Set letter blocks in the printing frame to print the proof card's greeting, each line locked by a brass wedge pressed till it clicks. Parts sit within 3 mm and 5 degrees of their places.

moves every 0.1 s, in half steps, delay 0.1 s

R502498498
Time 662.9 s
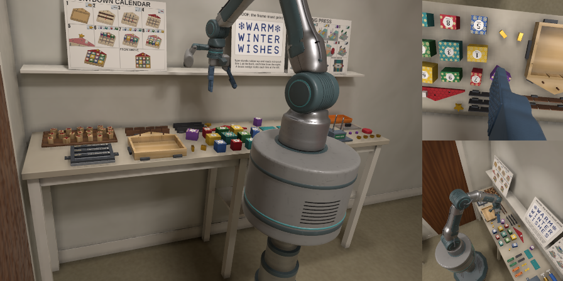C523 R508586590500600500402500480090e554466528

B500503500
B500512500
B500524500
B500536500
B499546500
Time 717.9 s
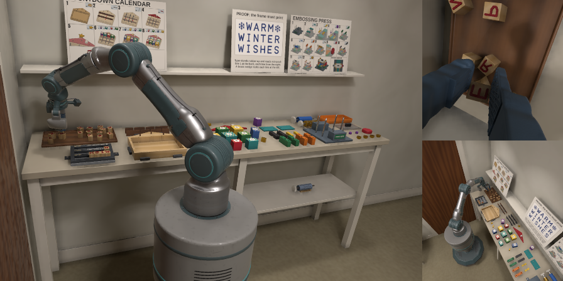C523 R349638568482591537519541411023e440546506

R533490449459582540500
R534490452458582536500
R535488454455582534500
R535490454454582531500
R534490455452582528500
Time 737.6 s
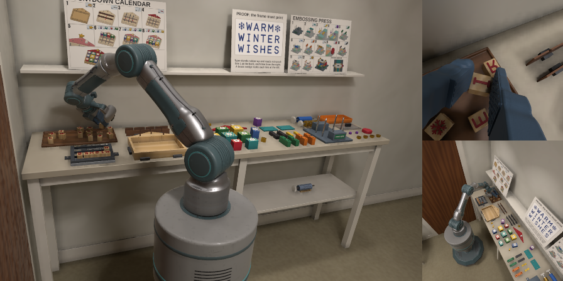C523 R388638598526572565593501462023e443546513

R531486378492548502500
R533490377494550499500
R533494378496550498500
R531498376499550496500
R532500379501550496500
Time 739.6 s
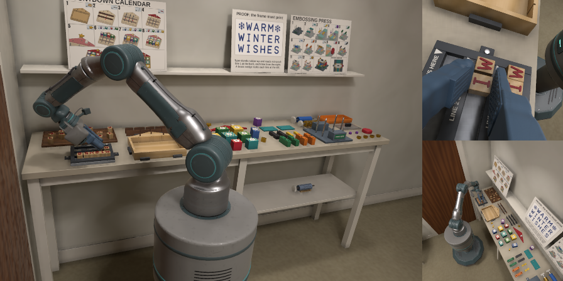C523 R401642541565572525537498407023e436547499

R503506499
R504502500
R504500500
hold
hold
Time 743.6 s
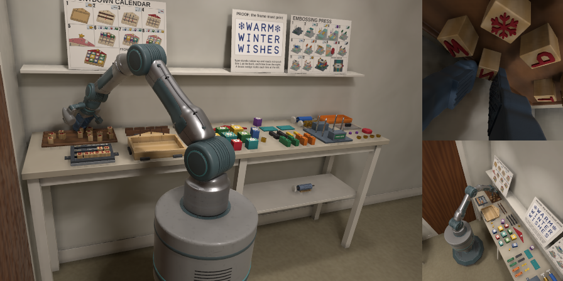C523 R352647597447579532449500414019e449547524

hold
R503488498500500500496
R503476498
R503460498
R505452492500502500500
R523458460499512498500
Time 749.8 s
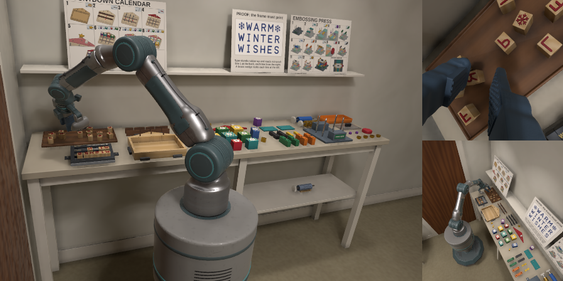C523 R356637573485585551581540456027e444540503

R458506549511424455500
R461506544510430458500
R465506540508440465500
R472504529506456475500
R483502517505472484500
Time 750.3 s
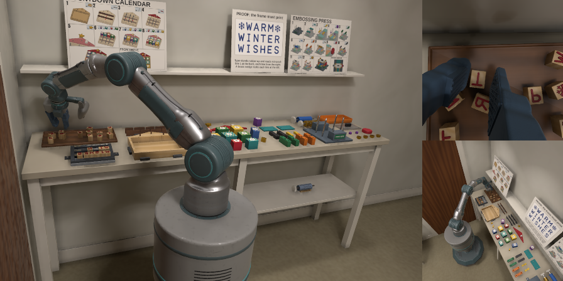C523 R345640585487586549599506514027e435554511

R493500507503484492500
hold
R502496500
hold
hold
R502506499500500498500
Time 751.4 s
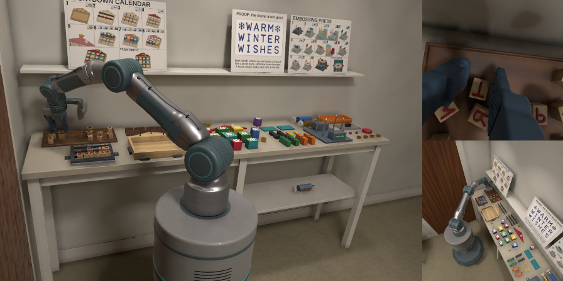C523 R343645587488586549597500523027e432561514

hold
R503500497500500500488
hold
hold
hold
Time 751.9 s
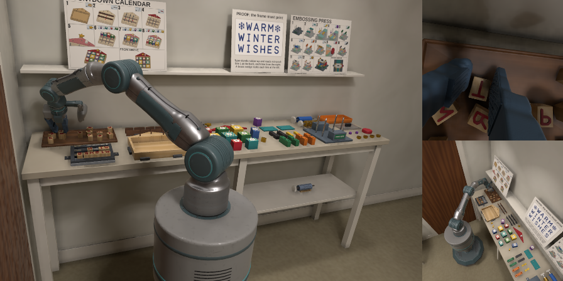C523 R343647587489586549597500523019e431561514

hold
R502488499
R502478499
R502460499
R505452495498506501500
R521460472485534513500
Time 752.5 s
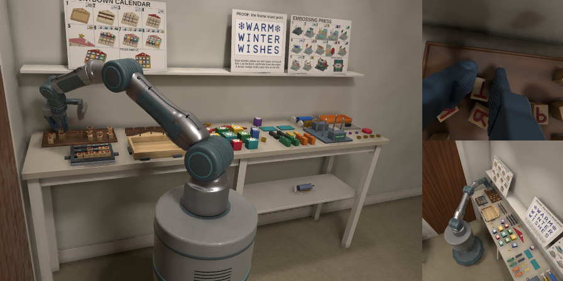C523 R343643587489586549597500523019e432560513

R536478447470564524500
R544488433463582526500
R545490430461588522500
R544492429463590516500
R543492429464592512500
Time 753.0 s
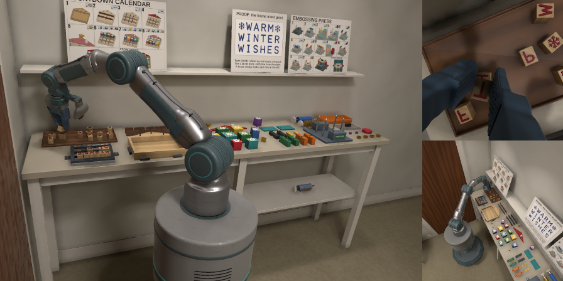C523 R351638575494595532593516468019e436552512

R542492430466594509500
R541492434466594503500
R539492436469594497500
R538492436470594492500
R538494435473594485500
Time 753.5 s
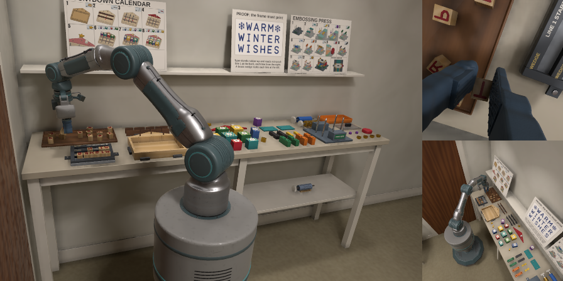C523 R361636558503600504537503407019e440548511

R537496438475594481500
R536498439477594475500
R537498441478594470500
R540500444480592466500
R539502448482588462500
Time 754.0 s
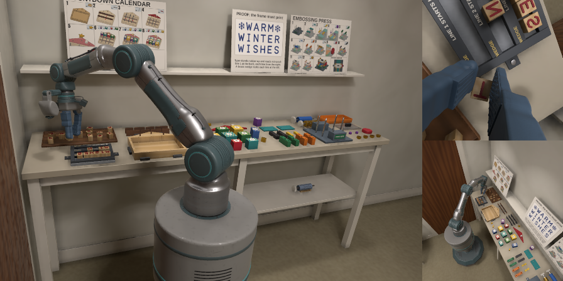C523 R370636542512596476454484413019e441547512

R535504453484576464500
R528504460487560467500
R522502474491540476500
R515500483496524484500
hold
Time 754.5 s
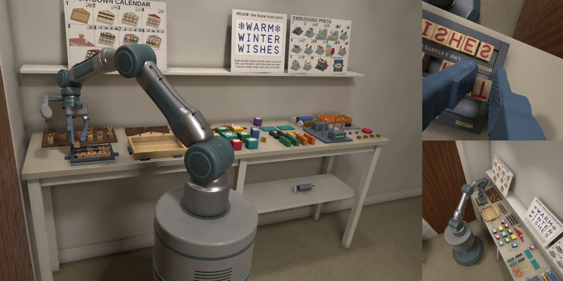C523 R377637532518588455410497457019e442548515

hold
R503498499500500500500
hold
R503500499
R503510499499502502500
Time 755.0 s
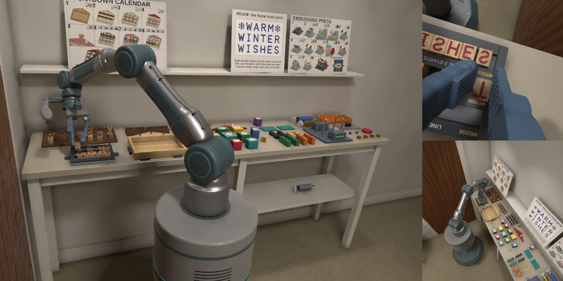C523 R378638531519587454408500461019e442548515

R503520497498502504500
R503522499498502504500
R503518499
R503516499
R503512499
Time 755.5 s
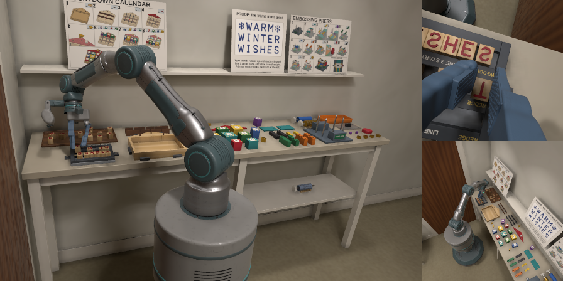C523 R378642531517587453407498463019e442549516

R504510500
R508506501
R514504503
R517498505
R519498506
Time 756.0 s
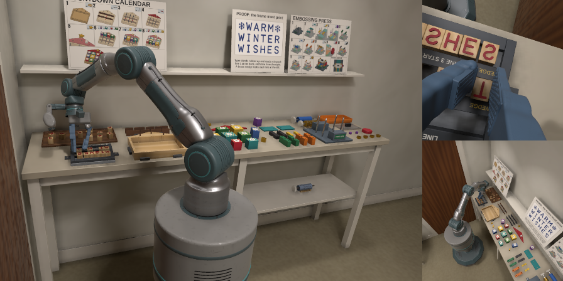C523 R379645531517587453407497463019e442549516

R517498505
R517498505
R518500503
R514500502
hold
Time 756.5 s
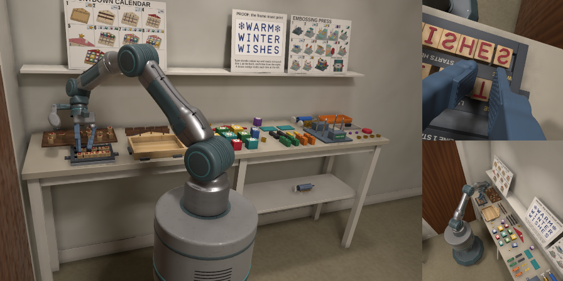C523 R383645533516587453407497463019e444547517

hold
hold
R503498499
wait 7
R503498499500500500510
R501498498500500500504
R499498497
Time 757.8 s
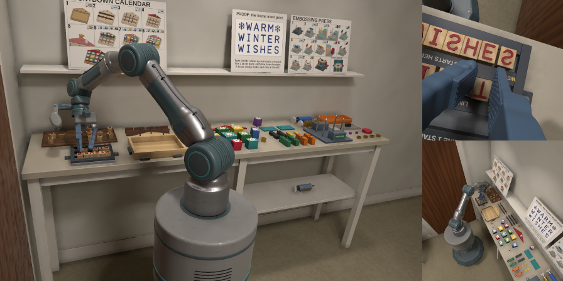C523 R384645533517587453407498463021e444547517

R503500497
R503496499
R503490499
R503482499
R503464499499500502500
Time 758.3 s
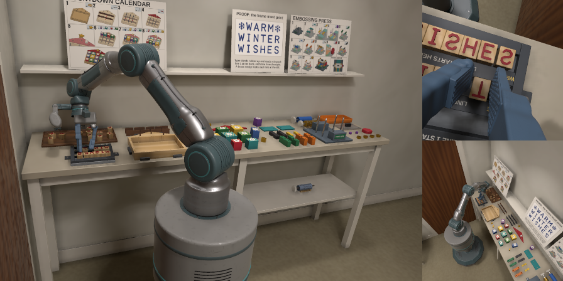C523 R384645533517587453407498463023e444547517

R500454506503492503504
R494462536513460510500
R488480567522428514500
R487492584524410511500
R488496587523404503500
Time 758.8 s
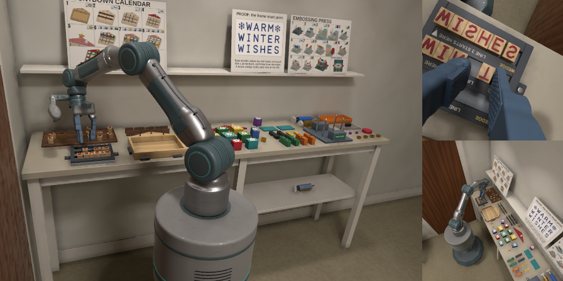C523 R383637540522591465420496440027e444546515

R489498590521404496500
R489500592519404489500
R490504593515404480500
R490504595513404471500
R491506596510408463500
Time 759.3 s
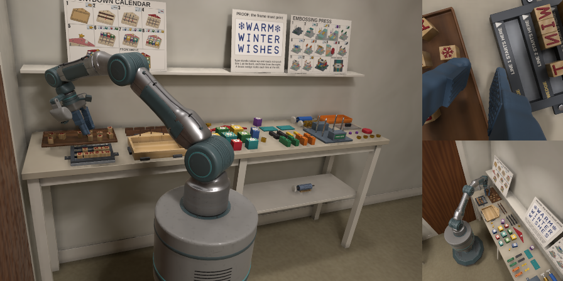C523 R379637564539592507493511401027e435556515

R490506594508414458500
R491506584506428458500
R494504568506442462500
R496502546503462472500
R497500525503478482500
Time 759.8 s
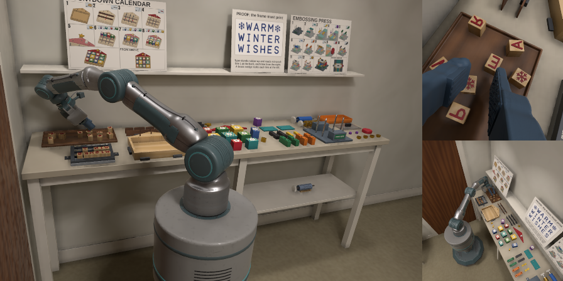C523 R376639586550575543561504421027e427571516

R501498511502490491500
hold
hold
hold
R501508499501498501500
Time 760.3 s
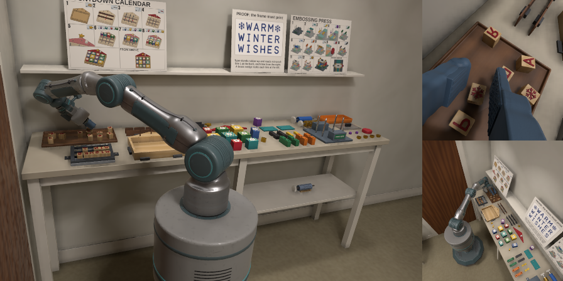C523 R376639590552570548568500427027e425575516

R501516499
R503522497
R503524497499500501500
R503520497
R503514500
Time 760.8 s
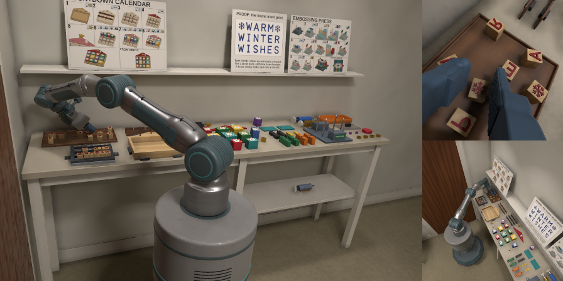C523 R375645590551571549569500428027e425575516

hold
R503500500500500500488
R503498497
R503498497
hold
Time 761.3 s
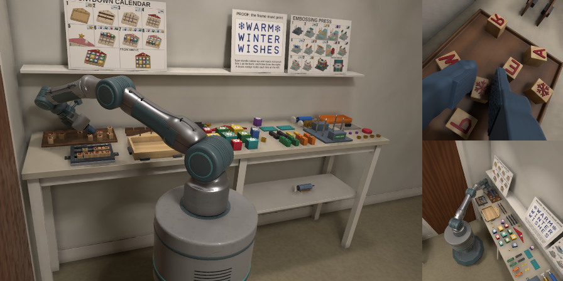C523 R376647590551571549569500428019e425577517

hold
R504488498
R504476498
R501460499
R503452497500498500500
R515460484494484503500
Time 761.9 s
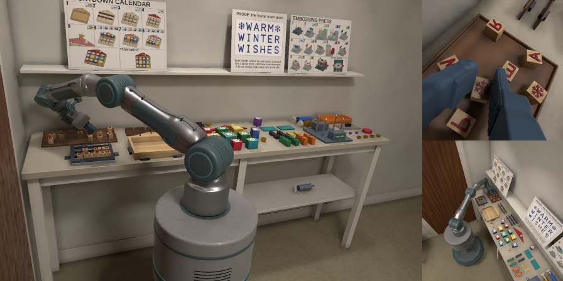C523 R376643590551571549569500428019e425575516

R529474470490468507500
R538482458487458510500
R543486451486448509500
R547488445487438506500
R554488438492430507500
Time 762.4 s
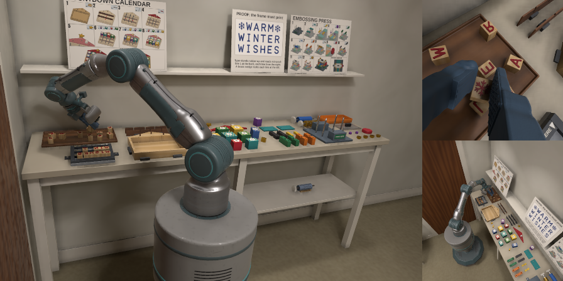C523 R382637583532577556587499451019e439547508

R557492433498426505500
R559498434505424503500
R556502436512426502500
R546504444514440502500
R534506456512456500500
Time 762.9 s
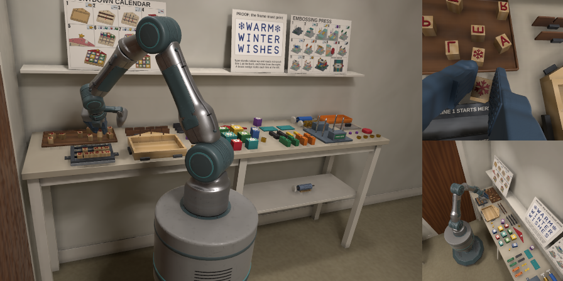C523 R395635567488575565599502516019e466522495

R521504472509472498500
R512502483504484499500
hold
hold
R503498499
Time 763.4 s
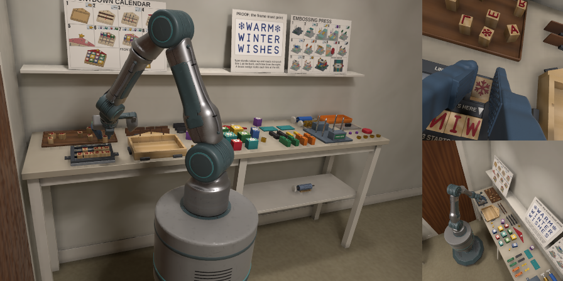C523 R400637560472571565592500539019e473518491

hold
hold
R502506501502500501500
R502518501503502499500
R502524501503502499500
R503520499
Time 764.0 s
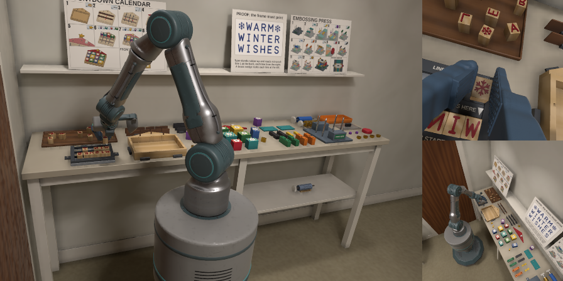C523 R400639560473571565592500538019e471519492

R503514499
R503512499
R503510499
R504506500
hold
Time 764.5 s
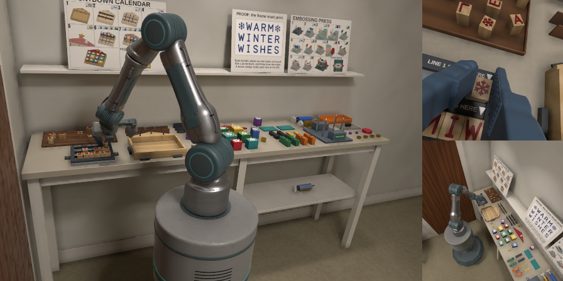C523 R400644560473570566592499538019e468521493

R504498500
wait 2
R504498500500500500510
R504498500500500500504
R504496500
R504490500
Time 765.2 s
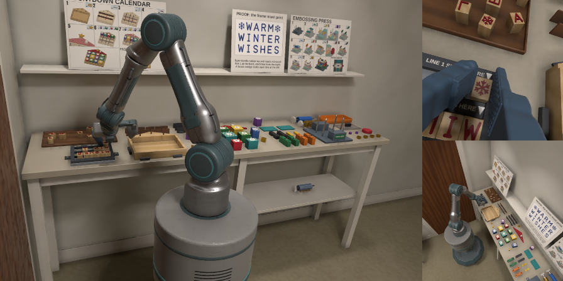C523 R401644560473570566592500538022e468521494

R503480499502500501500
R503462499
R493456512500502500508
R471466544496510500500
R449486574492516499500
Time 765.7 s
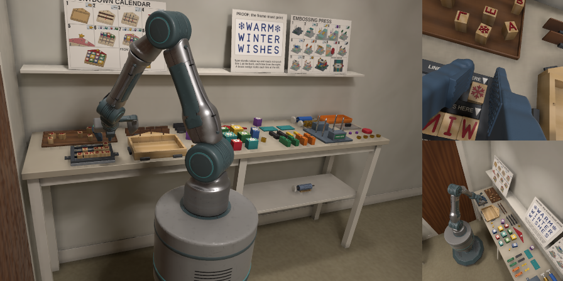C523 R401638561473570566593500538023e472519492

R438496586490518498500
R440498586490520499500
R442498583492520500500
R442502584494520499500
R441504586494520499500
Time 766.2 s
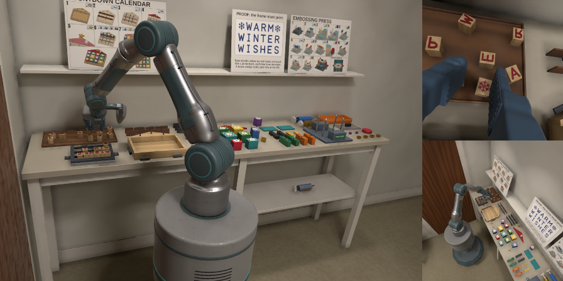C523 R386637582485576563598501522031e459529503

R445508582496518499500
R454508568496516499500
R464506551498512500500
R477502534500508502500
R489502519502504502500
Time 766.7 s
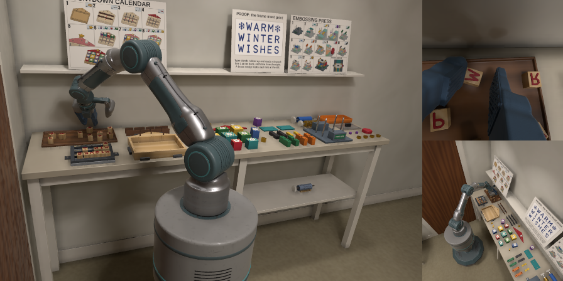C523 R372639601497580560600499506031e446545516

hold
R500496500
R502496498500500500500
hold
hold
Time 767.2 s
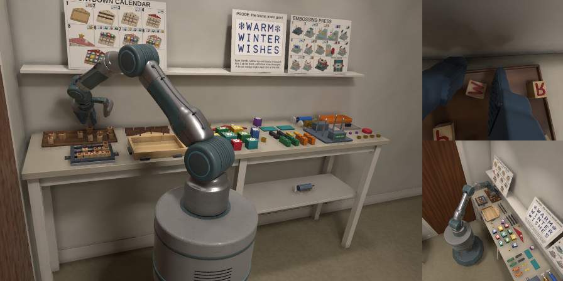C523 R371640604497579561600500504031e444548517

R500506498
R500514498
R500522498
R502522498
R502518498
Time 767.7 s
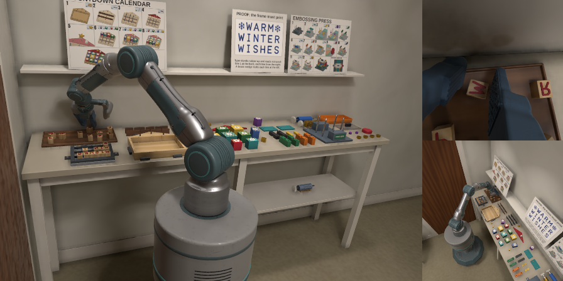C523 R370643604498579561600500504031e443549518

R502512498
R502506498
R502500498500500500488
hold
hold
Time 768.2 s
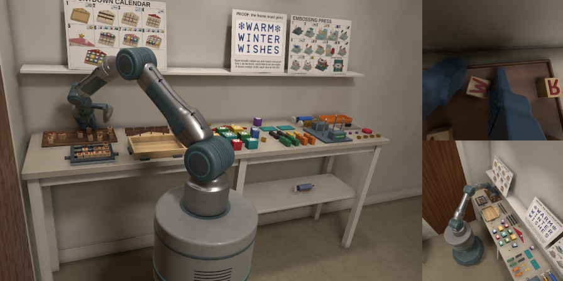C523 R370647604498579561600500504031e442550518

hold
hold
hold
R504496500500500500496
R504488500
R502478498
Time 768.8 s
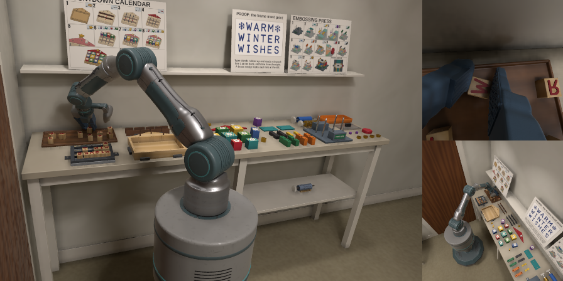C523 R371647604498579561600500504023e442550518

R502460498
R504450492498506502500
R524456457492526504500
R544474419486550504500
R553482395486564503500
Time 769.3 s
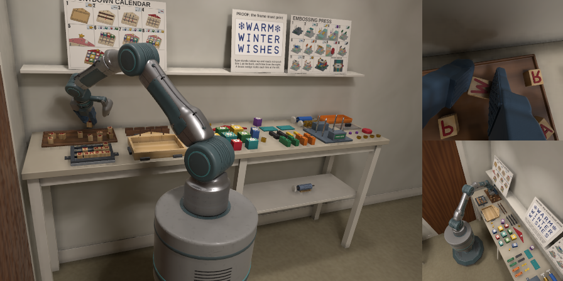C523 R373638599503582558600502492023e444546516

R554488392486570500500
R555492391489572499500
R555494393494572496500
R555496390499572491500
R553500393504572489500
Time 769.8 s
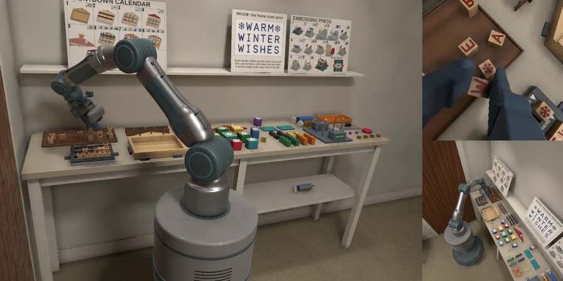C523 R387636572533586540577500436023e444542507

R546502406506564489500
R539502423506552489500
R529502447505536492500
R520504467504522493500
R509502485
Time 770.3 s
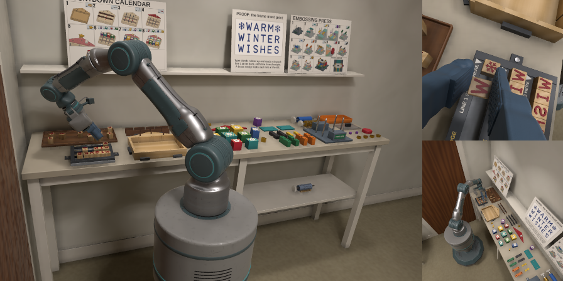C523 R396637552554581524541500409023e440544503

hold
hold
hold
R502508496
R502520496499500502500
R502524496
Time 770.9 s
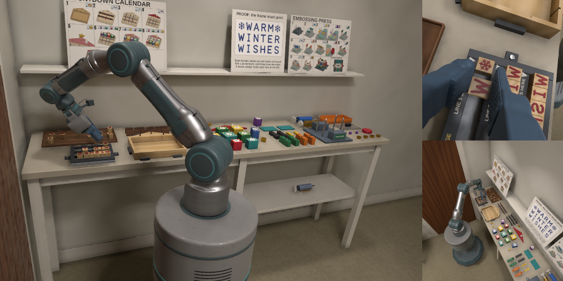C523 R396639551555580523539500408023e439545503

R503520499
R503516499
R503512499
R503508499
R503504499
